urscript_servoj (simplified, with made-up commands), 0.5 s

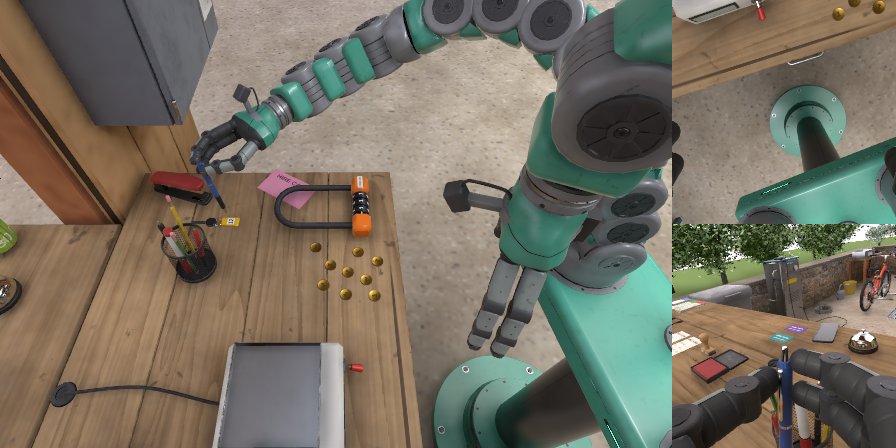R joints 14 12 19 21 66 19 -27, 797 -336 236, 79 59 -15, 58 -81 -8, 6, tips 0 -11 144, 12 12 146, -12 11 146. L joints -32 3 1 16 -1 35 94, 436 -14 324, 0 0 -100, -46 -89 0, 126, tips 0 75 145, 12 -74 147, -12 -74 147. Camera 639 175 705, -8 -60 -79, -99 13 0
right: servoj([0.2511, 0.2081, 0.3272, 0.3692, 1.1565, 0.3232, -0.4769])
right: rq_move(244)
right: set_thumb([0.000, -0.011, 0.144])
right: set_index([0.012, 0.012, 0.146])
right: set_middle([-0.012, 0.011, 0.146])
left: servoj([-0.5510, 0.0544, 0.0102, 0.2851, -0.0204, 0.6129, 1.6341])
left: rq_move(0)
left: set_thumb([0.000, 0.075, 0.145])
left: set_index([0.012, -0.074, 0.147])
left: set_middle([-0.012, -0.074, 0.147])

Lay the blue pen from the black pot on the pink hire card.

right: servoj([0.4982, 0.1505, 0.0921, 0.3979, 1.0901, 0.3037, -0.0438])
right: rq_move(255)
right: set_thumb([0.000, -0.004, 0.141])
right: set_index([0.012, 0.005, 0.144])
right: set_middle([-0.012, 0.005, 0.144])
